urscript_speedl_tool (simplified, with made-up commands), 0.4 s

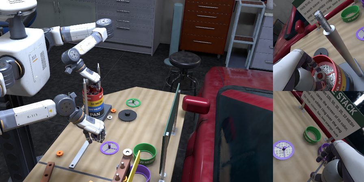R -150 765 838, 0 100 0, 100 0 10, 15, tips 15 26 125, 15 68 125, 6 43 74, -10 40 66, -21 39 60. L -208 760 1193, 1 100 0, -99 1 10, 11, tips 16 -28 125, 15 -64 126, 6 -45 62, -10 -43 56, -22 -41 51. Base. Camera 917, 1 53 85, 100 -3 0

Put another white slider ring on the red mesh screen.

right: speedl(in_tool([0.133, 0.061, 0.029, 0.00, 0.00, -0.42]), a=5)
right: rq_move(202)
right: set_thumb([0.000, 0.000, 0.000])
right: set_index([0.000, 0.000, 0.000])
right: set_middle([0.000, 0.000, 0.000])
right: set_ring([0.000, 0.000, 0.000])
right: set_little([0.000, 0.000, 0.000])
left: speedl(in_tool([0.000, 0.000, -0.005, 0.00, 0.00, 0.00]), a=5)
left: rq_move(193)
left: set_thumb([-0.001, 0.027, 0.001])
left: set_index([-0.001, -0.034, 0.000])
left: set_middle([0.000, 0.004, 0.008])
left: set_ring([0.000, 0.006, 0.007])
left: set_little([-0.001, 0.003, 0.003])
set_base([0.000, 0.000, 0.000])
